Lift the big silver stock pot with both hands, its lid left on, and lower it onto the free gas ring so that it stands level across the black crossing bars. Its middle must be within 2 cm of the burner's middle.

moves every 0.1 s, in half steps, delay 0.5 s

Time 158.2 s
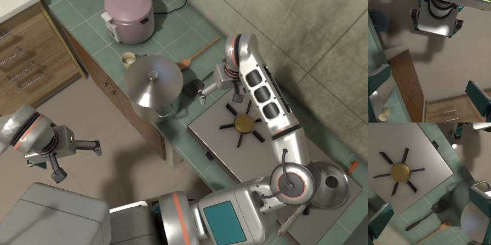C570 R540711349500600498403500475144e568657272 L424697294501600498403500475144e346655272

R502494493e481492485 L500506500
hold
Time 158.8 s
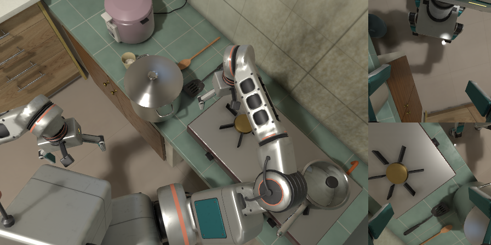C570 R540719349500600500403500475144e560661267 L422713301503599489403500475144e343672284

R501514502e475490501 L499514502498500499500e495510505
R500530506498500499500e461494503 L498528507e493522512
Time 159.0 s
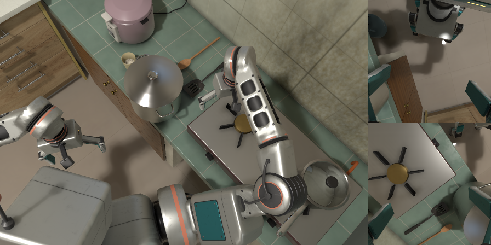C570 R540719348500600500403500475144e559660266 L423713300503599489403500475144e343673284

R497536505e465506502 L498534507e494528516
R498522501500500500500e482516495 L500524500500500500500
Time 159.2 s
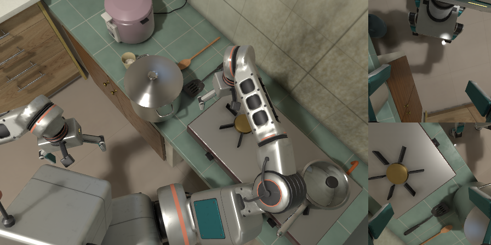C570 R540719349500600500403500475144e559660266 L422714301503599489403500475144e343673284

R501506496502500501500 L503508495
hold
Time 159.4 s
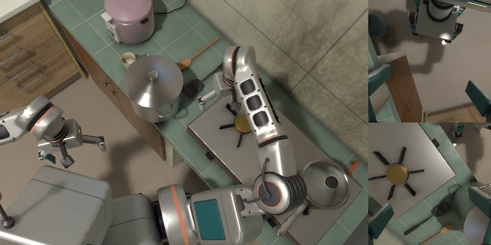C570 R540719348500600500403500475144e559660266 L422713300503599489403500475144e343673284

hold
hold
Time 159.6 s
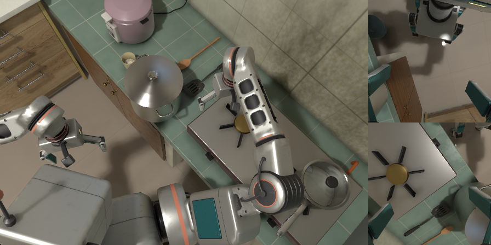C570 R540722349500600499403500475144e556659266 L422716301503599488403500475144e343674285

L499504502500500500500
hold
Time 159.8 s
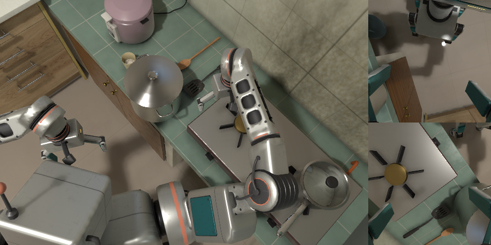C570 R540724349500600499403500475144e554661267 L422718301503599488403500475144e342677286

hold
R500502500502500499500 L501500504499496498500
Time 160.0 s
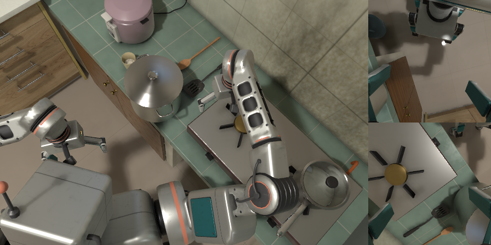C570 R540723348500600500403500475144e554661265 L423717300503599488403500475144e343677286

R497504503504498499496e513510496 L505504511499492496497
R493510504510492499500e532522489 L510510528500478492500
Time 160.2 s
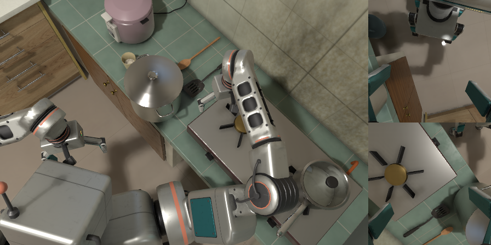C570 R540723348500600500403500475144e554661265 L422718301503599488403500475144e343677286

R485514504518484497483e553538481 L517518547500460484485
R479520506526478495500e568552477 L524526570497442476500
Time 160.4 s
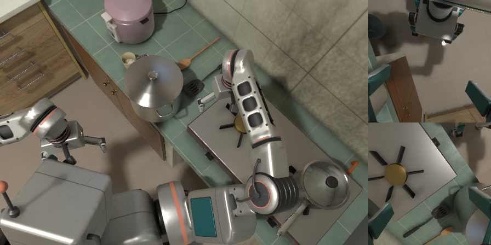C570 R540723348500600500403500475144e554661265 L422718300503599489403500475144e342677286

R474522510531472493486e576564476 L529530589494430471486
R470524513533468491500e570562476 L529530602490424465500
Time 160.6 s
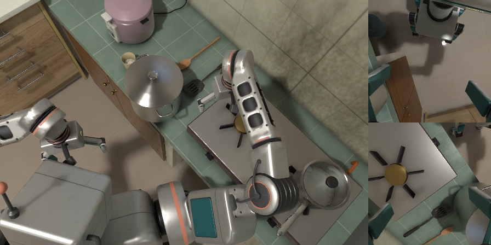C570 R540723348500600500403500475144e554661265 L422718301503599489403500474144e342677286

R472522510534466488485 L528526608487422462486
R471520508532464487500 L526522613484422459500
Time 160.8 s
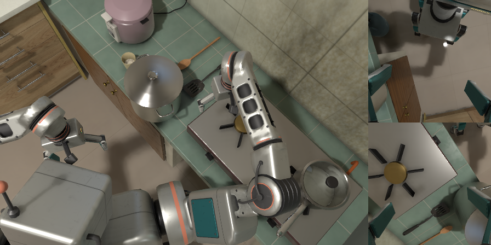C570 R540724349500600503404501473135e556662265 L423718303506599489405502469137e342678287

R469520509531462485485 L521520619482424457486
R469520509529462484500 L518516624479428454500
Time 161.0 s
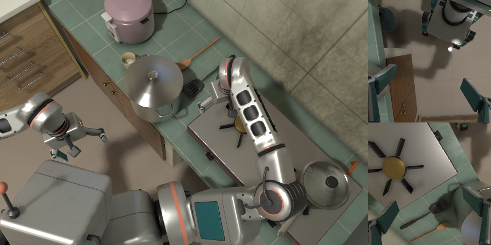C570 R538726349501599510406505467123e561666263 L425720308514598490412508454124e340681290

R471520508527462484485 L517514626476430453487
R472518504524460483500 L513510627474432451500
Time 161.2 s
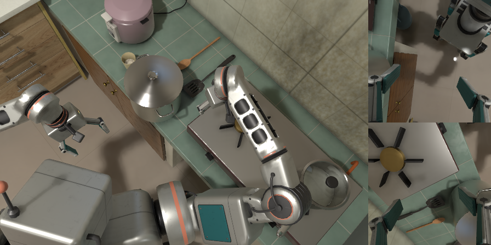C570 R536728350503598519409510460109e567671261 L428723316525596491424514437111e338687293

R472516504522460481485 L510510630474434451487
R471516502519458480500 L510510630471436450500
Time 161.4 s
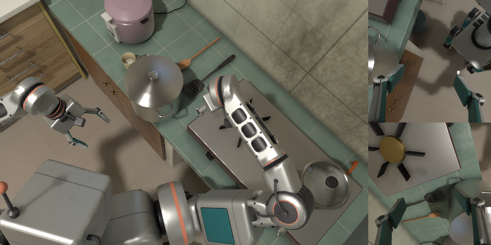C570 R534729351504596528414518452096e570675259 L430724325537593494441518422098e335694296

R471516502517458481486 L508510631469438449486
R471516500517458481500 L508508631464440448500
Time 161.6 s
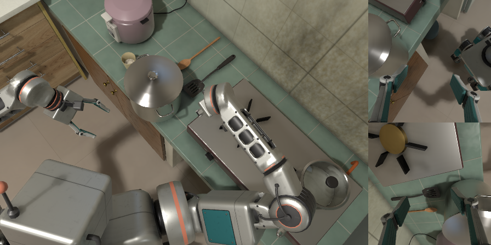C570 R531731351505593536420526445082e572677257 L431726335549587497460519411085e332701299

R471516500515458479485 L506510631463442448486
R470516498513456480500 L508512631460444447500
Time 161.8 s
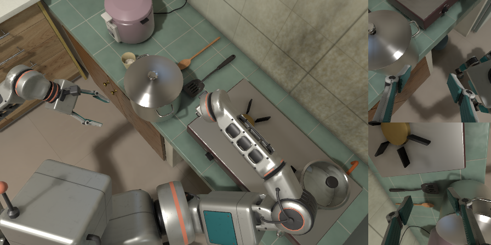C570 R529732352505590543428533439068e574679255 L432726345560580501479517404073e330708301

R468514497511456480492 L507516629460446445493
R465514495509454481500 L508520624457448444500
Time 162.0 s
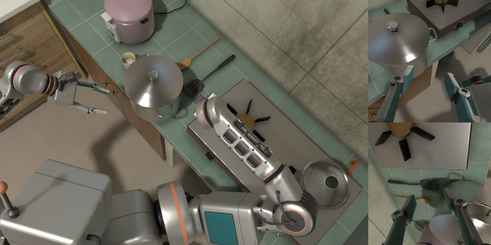C570 R527733352505587548437540434055e576681255 L433727355570571506498510401060e329715303

R465514493507454481500 L511524621455450444500
R462516492506454484500 L514530617453454443500
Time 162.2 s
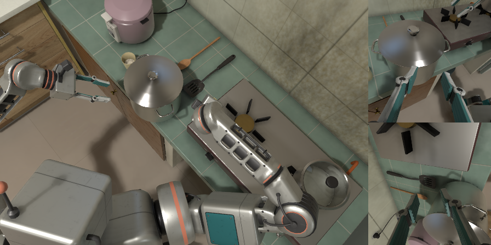C570 R525735352504585553447547429042e577683254 L434728365578562511515499401047e329723304

R459516489504454486500 L517536612448456442500
R455516488503452489500 L520544607446458442500
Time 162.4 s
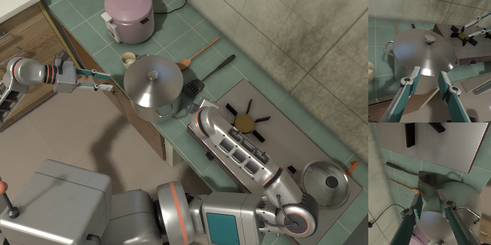C570 R522736352502583556459552425028e578684253 L434729376584552517528486405034e330729306

R452516484502452491500 L524550599444460441500
R450518483500452494500 L529558594442464442500
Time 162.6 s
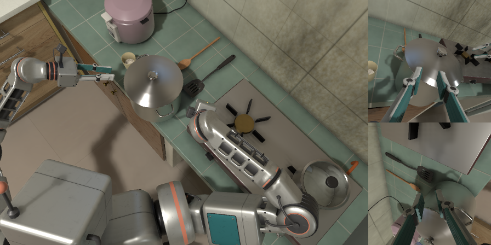C570 R520737351499581559471556422025e579686253 L435730385588542523538470412032e332736307

R447520482497452497500 L533566586440468442500
R442520479496454501500 L537572579438472443500
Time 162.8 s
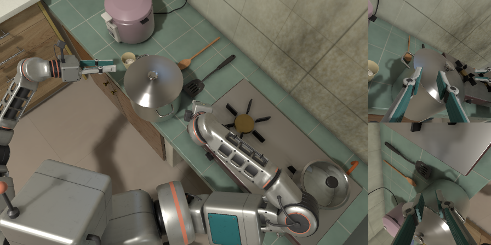C570 R517738351496580560484558420025e580688254 L436732395590532530542453423032e336742308

R437520476497456505500 L540578570437476445500
R439518476498460509500 L541576557440480448500
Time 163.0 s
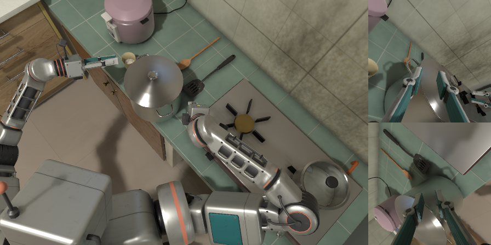C570 R513739350491580559496559420025e582690255 L437736403591522536541435436032e340748309

R446516478499466511500 L538568545448484456500
R458512485498474509500 L530554533462490467500
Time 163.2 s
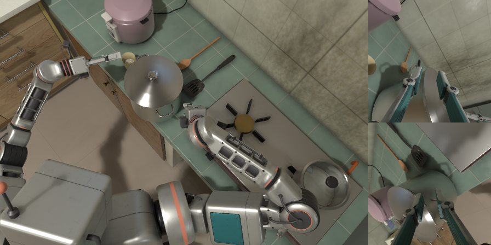C570 R509741348485580558508559420025e583693256 L439740410590514541535420451032e346753309

R472508489498484507500 L521536521473494478500
R484504494 L511520511
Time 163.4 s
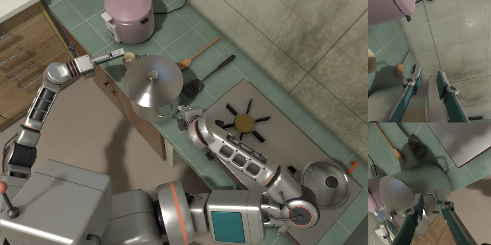C570 R505742347478581554518558421025e585695258 L442746417589508546524408468032e353757309

hold
hold
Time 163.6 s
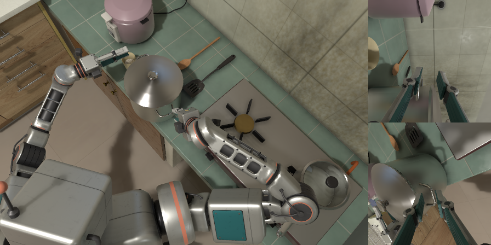C570 R500744345470580551525559423025e586699261 L445752421587503549512402485032e360760309

L502502499
hold
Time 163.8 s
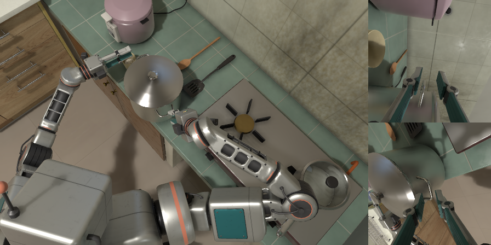C570 R497745344465580549529559425025e588703263 L447756424586501552504400496032e366761309

hold
L500500500
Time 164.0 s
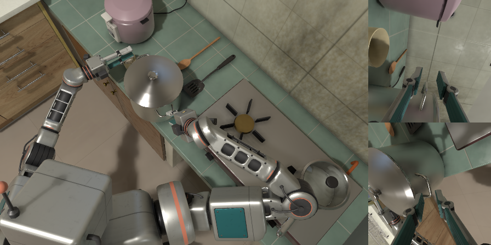C570 R495745343463580548530559425025e588704264 L448758425585500552500400500032e369760309

hold
Le492494502
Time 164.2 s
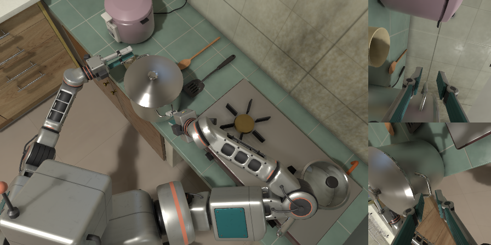C570 R495745343463580548530559425025e588704264 L448758425585500552500400500032e370760309

Le487490504
Le483486505
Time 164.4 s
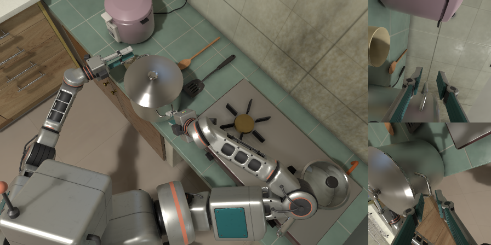C570 R495745343463580548530559425025e588704264 L448758425585500552500400500032e369760309

Le483484505
Le485482504
hold
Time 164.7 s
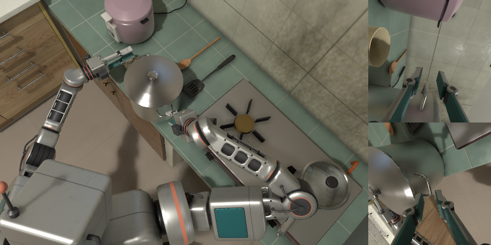C570 R495745343463580548530559425025e588704264 L448758425585500552500400500032e369760309

R498502501 L502500499e490482503
R496512507 L514502498e497488503
